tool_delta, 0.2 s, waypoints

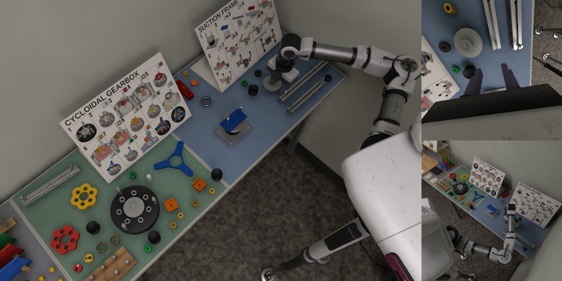R 274 1107 802, 0 100 1, 69 1 -72, 42. Base. Camera 1227, 1 89 45, 100 -1 0

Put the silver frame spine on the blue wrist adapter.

R553507505500500500500
